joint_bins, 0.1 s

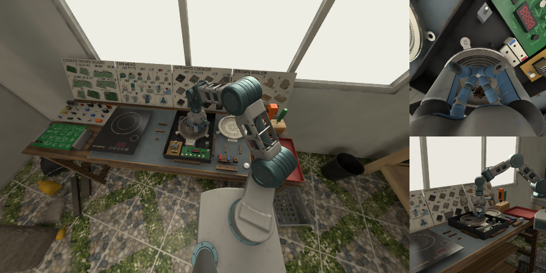R joints 21 -64 41 86 0 53 -44, 549 242 83, 0 0 -100, 7 100 0, 7, tips 0 -12 156, 13 0 157, 0 14 157, -13 0 157. Torso joints 582. Base. Head 3 55. Camera 12 167 763, 57 3 -82, 5 -100 0

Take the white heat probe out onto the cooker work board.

128 128 123 128 128 133 128 0 128 128 128 128 128 128 128 128 128 128 128 128 128 128 128 128 128 128
